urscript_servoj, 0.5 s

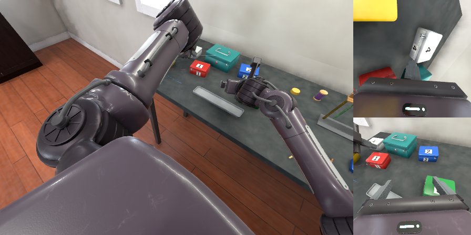R joints 61 -8 -66 70 -30 -47 -109, 604 267 941, 64 52 -57, 63 -77 0, 110. L joints 102 20 123 51 53 -8 128, 677 590 906, 67 4 -74, 67 40 63, 0. Torso joints 661. Camera 104 60 1363, 38 46 -80, 77 -64 0
servoj([1.0613, -0.1314, -1.1463, 1.2150, -0.5156, -0.8275, -1.9059]) # right
rq_move(0) # right
servoj([1.7870, 0.3455, 2.1496, 0.8847, 0.9304, -0.1465, 2.2326]) # left
rq_move(255) # left
set_torso([0.661])

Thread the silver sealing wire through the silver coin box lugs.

servoj([1.7825, 0.3633, 2.1495, 0.8635, 0.9352, -0.1418, 2.2332]) # left
rq_move(253) # left
